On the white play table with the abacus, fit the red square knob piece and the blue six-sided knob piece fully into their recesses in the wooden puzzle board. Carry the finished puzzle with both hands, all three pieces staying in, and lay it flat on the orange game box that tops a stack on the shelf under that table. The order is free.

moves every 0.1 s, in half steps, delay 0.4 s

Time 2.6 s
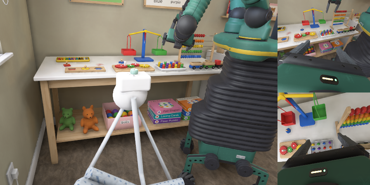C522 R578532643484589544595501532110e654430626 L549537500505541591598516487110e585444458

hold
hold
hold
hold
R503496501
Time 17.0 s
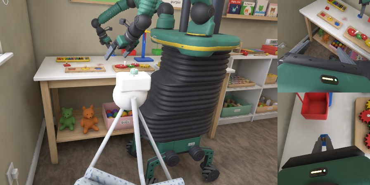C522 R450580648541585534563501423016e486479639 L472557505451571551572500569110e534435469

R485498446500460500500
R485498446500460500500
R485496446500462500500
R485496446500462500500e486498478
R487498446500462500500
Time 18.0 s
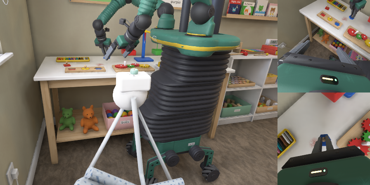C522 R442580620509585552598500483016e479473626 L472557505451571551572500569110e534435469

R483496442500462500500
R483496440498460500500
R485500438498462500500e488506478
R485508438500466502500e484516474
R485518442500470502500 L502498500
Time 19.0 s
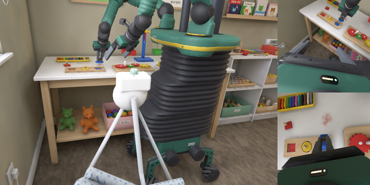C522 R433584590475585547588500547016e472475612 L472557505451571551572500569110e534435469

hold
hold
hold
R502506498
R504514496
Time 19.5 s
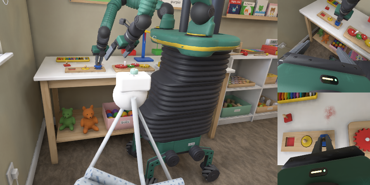C522 R432588586475585547588500547016e470478610 L472557505451571551572500569110e534435469

R504516498
R502512498
R500512498
R502512500
R502506500
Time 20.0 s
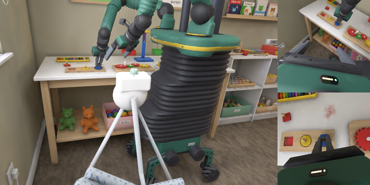C522 R433591586475585547588500547016e470480609 L472557505451571551572500569110e534435469

hold
hold
R502498500
R502496498500500500528
hold
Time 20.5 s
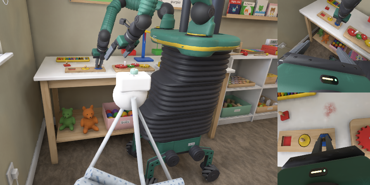C522 R433593586475585547588500547016e469482608 L472557505451571551572500569110e534435469

hold
hold
R502492500
R504470496
R500446494500496500500
R478442502502484500500
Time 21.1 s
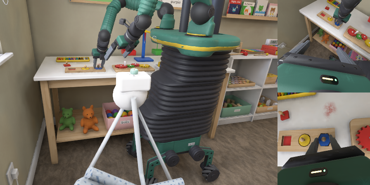C522 R433593586475585547588500547044e469482608 L472557505451571551572500569110e534435469

R452452513502472502505
R436468523500464502500
R432480525500460502500
R430488525502460502500
R432492523502460502500
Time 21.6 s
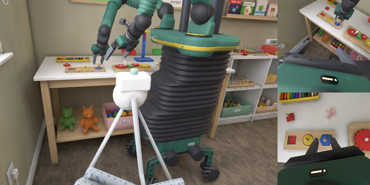C522 R430584586471584545584500554044e472474610 L472557505451571551572500569110e534435469

R432496521500460502500e511504532
R434498521500460502500e511508534
R434498519500460504500
R436498517500460504500
R436500517500460502500
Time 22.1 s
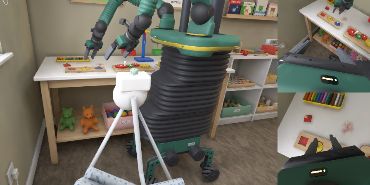C522 R409580592455584532557500582049e475471618 L472557505451571551572500569110e534435469

R438500517500460502500
R438500517500460502500
R440500517500460502500
R438500515500460502500
R440498515500462504500
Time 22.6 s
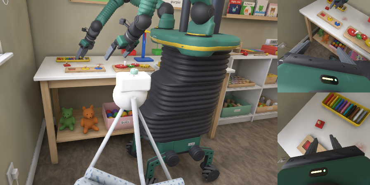C522 R392581597446583514525500597049e477474623 L472557505451571551572500569110e534435469

R450496511498468504500
R466496509498476502500
R482498506500488502500
R496498502500496502500
hold
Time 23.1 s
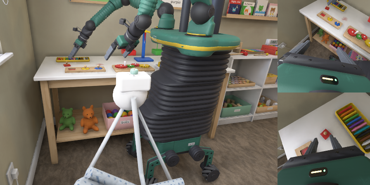C522 R376582601443582496492500600049e476481626 L472557505451571551572500569110e534435469

hold
hold
R496514500
R492530502
R492538502
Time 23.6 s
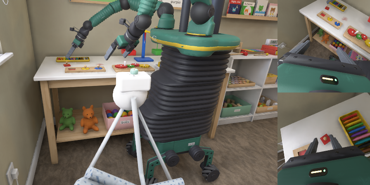C522 R374582601443582492486500599049e476484627 L472557505451571551572500569110e534435469

R492532502
R492526500
R494520498
R498512498
hold
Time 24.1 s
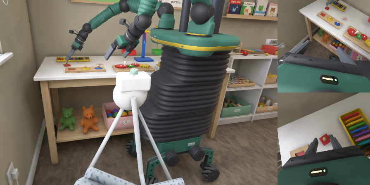C522 R372589602443582492486500599049e475491626 L472557505451571551572500569110e534435469

hold
R504494498500500500460
R502494498500500500460
R502496500500500500460
R502496500500500500470
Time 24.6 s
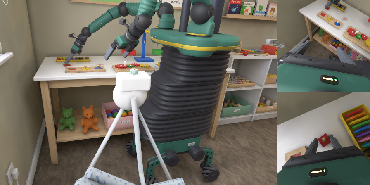C522 R370593602443582492486500599049e474495624 L472557505451571551572500569110e534435469

hold
hold
R504492498
R504472498
R502450498
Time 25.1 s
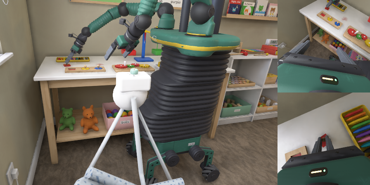C522 R370593602443582492486500599016e474495624 L472557505451571551572500569110e534435469

R502442498
R504448498
R502466498
hold
R502496498
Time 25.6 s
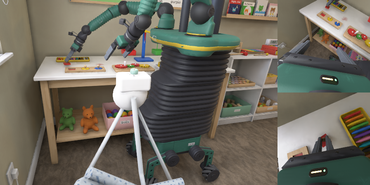C522 R370585602443582492486500599016e475490626 L472557505451571551572500569110e534435469

hold
hold
R514488480502504502500
R527484459502508502500
R541482437502516500500
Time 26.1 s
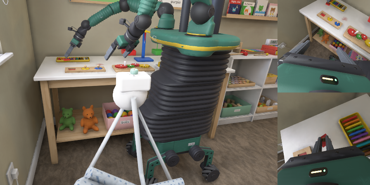C522 R371581602443582492486500599016e475487626 L472557505451571551572500569110e534435469

R549484423500520498500e489450450
R554490417500522500500e489466452
R556500417500524500500
R549512427500520500500
R539524439500514500500
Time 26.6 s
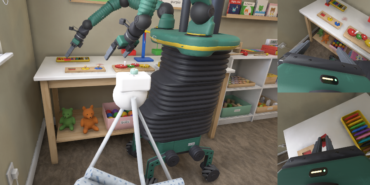C522 R378579590442582498496499600016e474476618 L472557505451571551572500569110e534435469

R527532456
R519534472
R510520488
hold
hold
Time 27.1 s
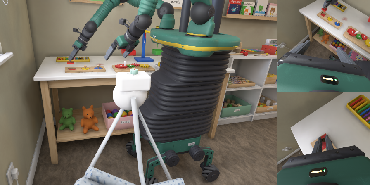C522 R388583574442582506510500600016e471476609 L472557505451571551572500569110e534435469

hold
R500496500500502500500
hold
R502496498
hold
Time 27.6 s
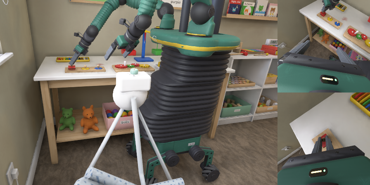C522 R390587572442582506510500599016e470478608 L472557505451571551572500569110e534435469

hold
R504506500
R504514500
R502516500
R502512500
R502510500
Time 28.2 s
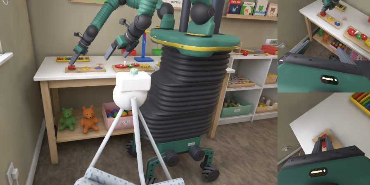C522 R389587572443582507511500599016e470478608 L472557505451571551572500569110e534435469

R502510500
hold
hold
hold
R504500500498500498528
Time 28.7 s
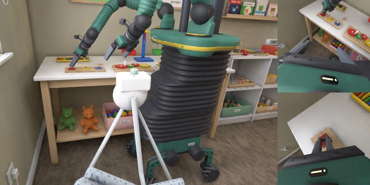C522 R390591572443582507511500599016e469482607 L472557505451571551572500569110e534435469

hold
R502500500500500500500
hold
hold
hold
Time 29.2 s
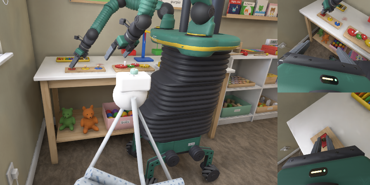C522 R390592572443582506511500599034e469482608 L472557505451571551572500569110e534435469

R504482498
R510458498
R506444498500492504531
R492446496498480510500
R482462494498472516540
R476480494498468518538
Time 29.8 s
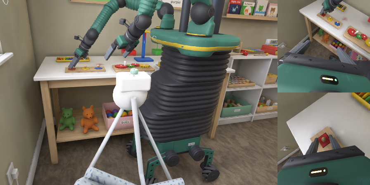C522 R390590571443582506511500599044e470479608 L472557505451571551572500569110e534435469

R476496494498466518532
R478508494498466518500
R484512494498470516500
R488512494498478514500
R494508496498486508500
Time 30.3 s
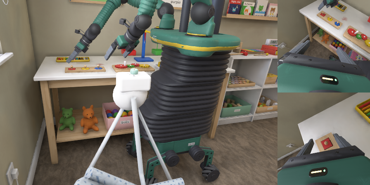C522 R386581570434575492490501599100e473477617 L472557505451571551572500569110e534435469

R498502498498494504500
hold
hold
hold
R498516498500498502500
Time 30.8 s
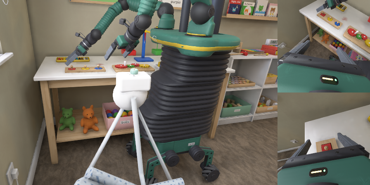C522 R383584569430568478470501595110e474486624 L472557505451571551572500569110e534435469

R492534498
R492538498
R496532498
R500526498
R502522500
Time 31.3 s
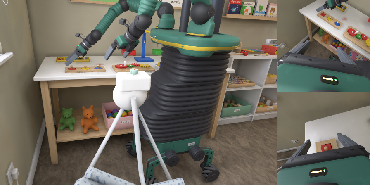C522 R382587569429567477469501595110e474491624 L472557505451571551572500569110e534435469

R504512500
hold
hold
R502496498500500500460
R502496498500500500460
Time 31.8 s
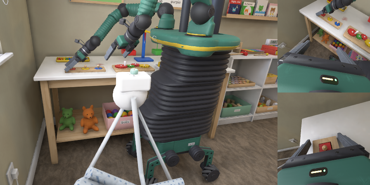C522 R381595569429567477469500595110e474498624 L472557505451571551572500569110e534435469

R502496500500500502460
R502496500500500502490
R502496500502500500490
R502496500502500500490
hold
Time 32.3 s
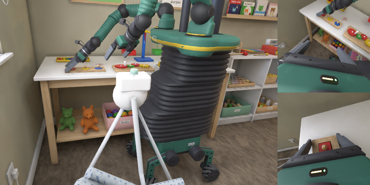C522 R381595569429567477469501595100e474498624 L472557505451571551572500569110e534435469

hold
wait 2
R498496508500508500500
R496496518500516500500
R495496528502524500500
R497496532502530500500
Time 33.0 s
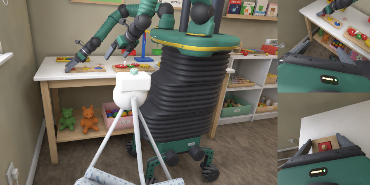C522 R381595569429567477469500595099e474498624 L472557505451571551572500569110e534435469

R497496536500534500500
R497496536500534500500
R499496536502534500500
R503496538502534500500 L500498502
R507496538502532502500 L488504516502502500500
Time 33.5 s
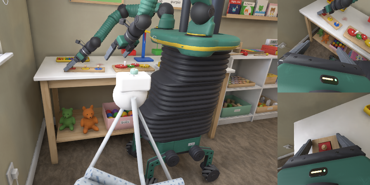C522 R380595576426567492490501600099e473499623 L472557505451571551572500569110e534435469

R507496536500532502500 L471512533502504502500
R507496536500534500500 L453520551502508502500
R511496536502534500500 L443526561502508502500
R515496534502534500500 L437528567504510504500
R517496534502534500500 L437526571504510504500
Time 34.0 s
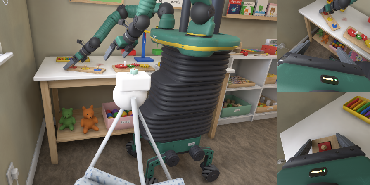C522 R380595586427567514520501598099e472500620 L469558509452570552573500568110e531437469

R517496534502534500500 L435526571504508504500
R519496532500534500500 L435526571504508504500
R521496532502534500500 L435528569504508504500
R523496528502534500500 L435528569504508504500
R525496528502534500500 L439528567502508504500
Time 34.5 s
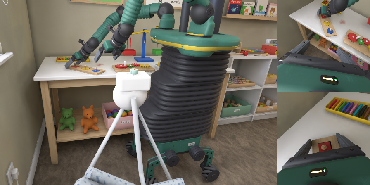C522 R384596596436567537551501586099e471502617 L450567528456567559580499561110e516450472

R527496527502532500500 L445528563502506504500
R530496525502532500500 L455526555
R528496521502530500500 L465524547500502502500
R524496516502526500500 L473522539
R520496512502520500500 L477518532
